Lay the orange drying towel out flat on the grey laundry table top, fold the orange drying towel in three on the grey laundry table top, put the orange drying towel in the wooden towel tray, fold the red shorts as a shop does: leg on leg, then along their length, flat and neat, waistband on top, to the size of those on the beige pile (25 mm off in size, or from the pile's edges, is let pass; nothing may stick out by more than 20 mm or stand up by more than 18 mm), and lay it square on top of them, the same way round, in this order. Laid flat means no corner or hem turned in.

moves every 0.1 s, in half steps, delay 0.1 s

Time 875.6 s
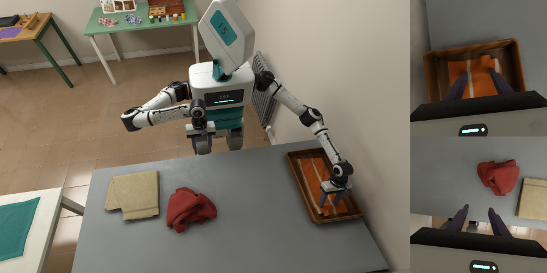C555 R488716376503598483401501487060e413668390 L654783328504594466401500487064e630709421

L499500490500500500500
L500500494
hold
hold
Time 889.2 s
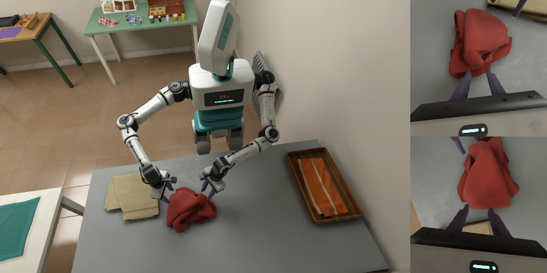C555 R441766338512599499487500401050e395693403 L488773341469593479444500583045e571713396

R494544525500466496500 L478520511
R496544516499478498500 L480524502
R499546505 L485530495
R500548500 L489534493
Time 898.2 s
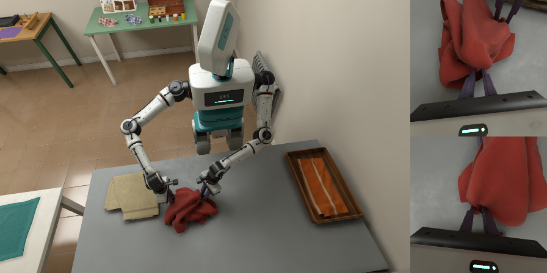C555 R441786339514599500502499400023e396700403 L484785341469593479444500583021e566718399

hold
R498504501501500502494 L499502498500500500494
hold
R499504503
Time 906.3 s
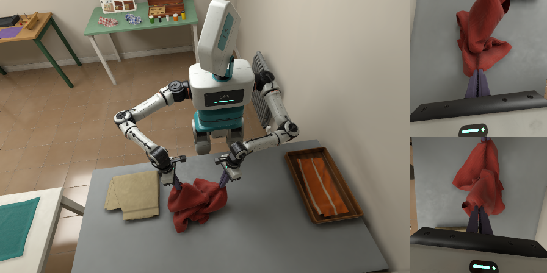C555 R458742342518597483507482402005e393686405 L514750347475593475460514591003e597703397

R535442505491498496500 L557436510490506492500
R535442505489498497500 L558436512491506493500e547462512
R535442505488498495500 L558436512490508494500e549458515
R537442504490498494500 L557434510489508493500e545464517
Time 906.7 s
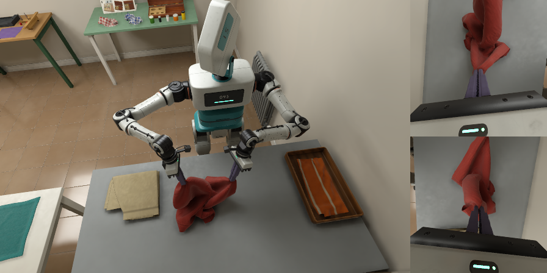C555 R465731343520595477507475404005e394684404 L525738349478593470465521591003e604697399

R537442504490498494500 L557436510489508493500
R535442505489496497500 L557436510491508493500
R536442506489496497500 L557436510491508493500
R535440505488498495500 L554434510489506493500
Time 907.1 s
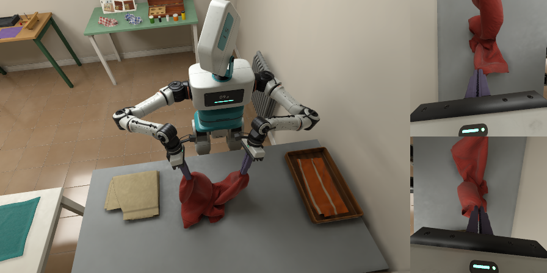C555 R473718344524592470509467406005e396680402 L538723352480591463472530591003e615690404

R525436506488500495500 L541430511489504493500
R516428507486502496500 L528424509488502495500
R514426508487502498500e508468498 L521420508488500495500
R514426508487500498500e511464498 L522420510488500495500
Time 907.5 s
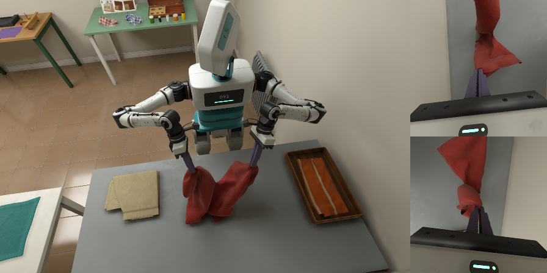C555 R478703345526588461507458410005e398676400 L546708354482588456476540589003e620683407

R514426508487500498500 L522420510485500495500
R513426506487502498500 L521422508485500495500
R513426506486502496500 L521422508488500495500e509454515
R514426508486502496500 L521420508488500495500e515442526
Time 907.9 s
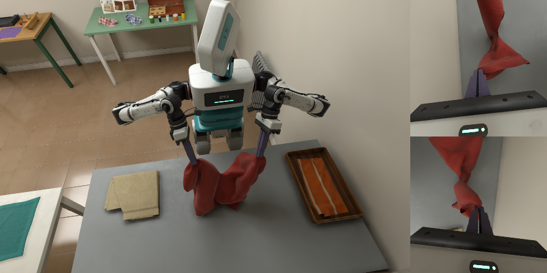C555 R481685347527583451506448415005e401667399 L551688356486583446478550584002e622672410

R514426508487500498500 L521420508486500497500e512442528
R514426508487500498500 L521420508486502496500e510448529
R513426506486502496500 L523422507486502496500e509450532
R512426509485502498500 L521420508485500495500e507456528
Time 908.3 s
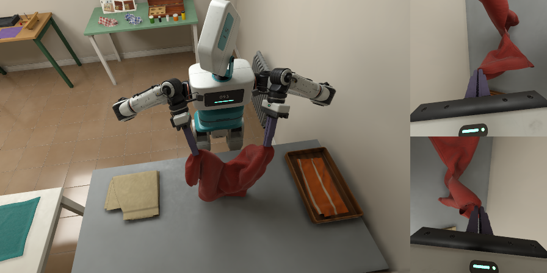C555 R484669348527578443504440420005e405659399 L556671358488578438480559578002e625660417

R514424508485502498500 L521420508485500495500e503460524
R513426506487502498500 L521420508486500496500e504458530
R513426506487502498500 L524422509486500497500e502458531
R514430508486500497500 L521426508488500495500
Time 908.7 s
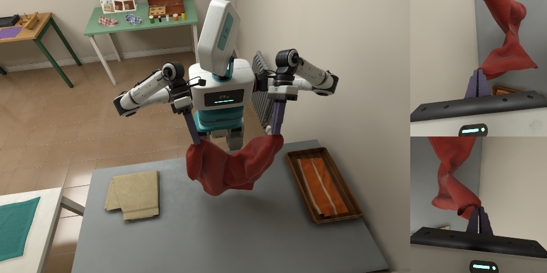C555 R487655350528572437503433425004e409653399 L560655359490572431482566573002e625653421

R508456505 L512454505492500498500
R501486502497500499500 L501484502
hold
hold
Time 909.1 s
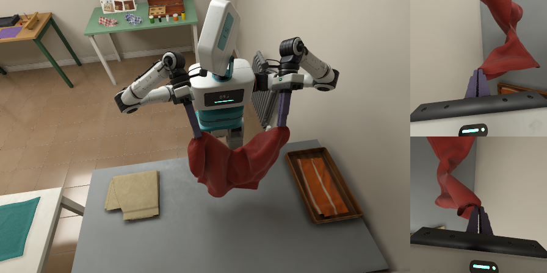C555 R488647351528569433502430429004e412649399 L563647360491569428483570569002e625648424

E502499
L500500500 E516492
E545479
E578463
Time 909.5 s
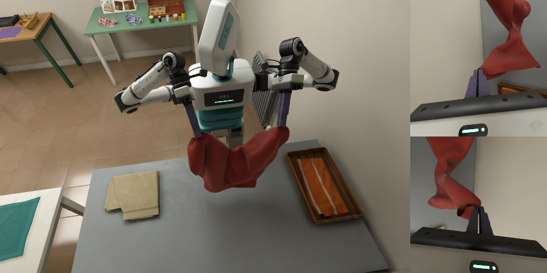C555 R488647351528569433502430429004e412649399 L563647360491569428483570569002e625648424

E604451
E613446
E603451
E575465
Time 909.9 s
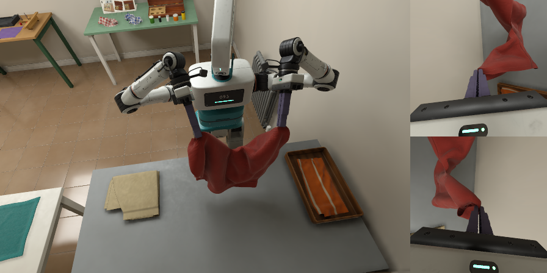C555 R488647351528569433502430429004e412649399 L563647360490569428483570569002e625648424

hold
hold
hold
hold
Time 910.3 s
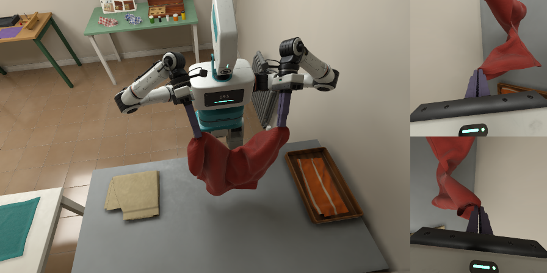C555 R488647351528569433502430429004e412649399 L563647360490569428483570569002e625648424

hold
hold
hold
hold
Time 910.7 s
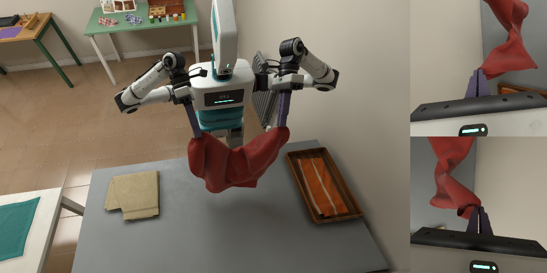C555 R488647351528569433502430429004e412649399 L563647360490569428483570569002e625648424

R499500496498500500500 L502500498
R491502479498500498500 L514504484
R483506461 L529506465498502502500
R480508451499500496500 L534508456497502504500
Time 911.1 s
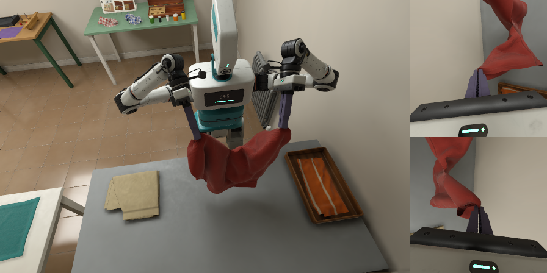C555 R487648348529568433501430429004e411650399 L565648358490569428483570569002e625649424

R482508451497498496500 L536508458496500503500
R480508453 L535508460496500501500
R480506453496500497500 L533506460496500501500
R482506451497500496500 L534508458497500504500
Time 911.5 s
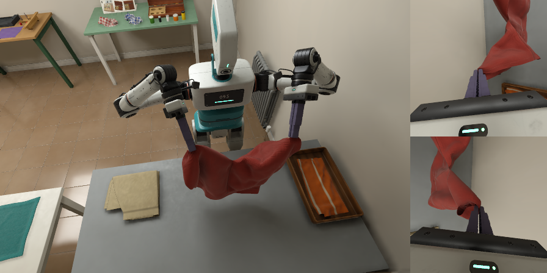C555 R483650337531567432501429430004e409655398 L572650349488567427482571568002e629655424

R480508451 L536508458497502504500
R480506453499498496500 L535508460
R480506453497498496500 L533508460496500501500
R480506453497500496500e494510501 L533508460496500503500
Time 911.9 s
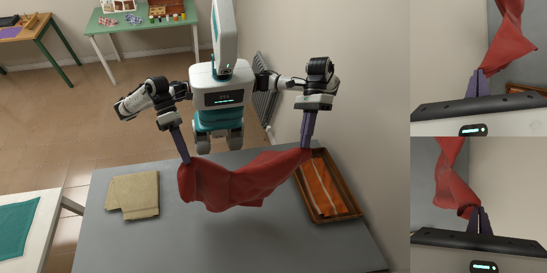C555 R479651326534565432499428430004e407658397 L580652339486566426481571568002e631659424

R480508453 L533508460e506510503
R482506453497500496500 L535506460498500502500
R480508453 L535504460496500503500
R478506453499498496500 L533508460
